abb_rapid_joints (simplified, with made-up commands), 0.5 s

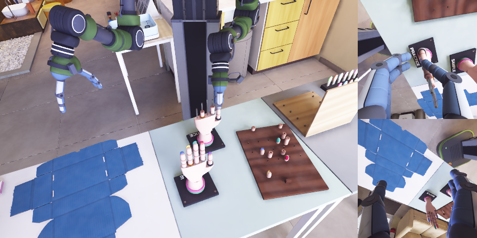R joints 3 14 115 -11 -91 -167, 561 -270 354, 0 0 -100, -94 35 0, 126, tips 0 -75 146, 12 74 147, -12 74 147. L joints -13 -24 126 -14 -66 -158, 366 177 199, -1 0 -100, 99 13 -1, 21, tips 0 17 144, 12 -21 147, -12 -22 147. Torso joints 800. Base. Camera 1031 237 792, -67 -24 -71, -24 97 -10
T_ROB_R: MoveAbsJ [3.1,14.4,114.9,-11.1,-90.8,-166.9], v10, fine, tool0;
T_ROB_R: g_MoveTo 126.1;
T_ROB_R: Set_thumb [0.0,-74.9,145.6];
T_ROB_R: Set_index [11.5,73.6,146.7];
T_ROB_R: Set_middle [-11.5,73.6,146.7];
T_ROB_L: MoveAbsJ [-13.3,-23.6,126.4,-14.4,-66.2,-157.5], v10, fine, tool0;
T_ROB_L: g_MoveTo 21.2;
T_ROB_L: Set_thumb [0.0,17.0,143.9];
T_ROB_L: Set_index [11.5,-21.2,146.7];
T_ROB_L: Set_middle [-11.5,-21.5,147.0];
Set_torso [800.3];
Set_base [0.0,0.0,0.0];

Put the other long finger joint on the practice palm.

T_ROB_R: MoveAbsJ [3.1,14.3,115.4,-11.1,-91.0,-167.0], v10, fine, tool0;
T_ROB_L: MoveAbsJ [-5.1,-23.1,129.0,-12.1,-70.1,-160.4], v80, fine, tool0;
T_ROB_L: g_MoveTo 35.7;
T_ROB_L: Set_thumb [0.0,26.9,145.9];
T_ROB_L: Set_index [11.5,-25.3,146.2];
T_ROB_L: Set_middle [-11.5,-25.5,147.0];
Set_base [0.1,-0.1,0.0];
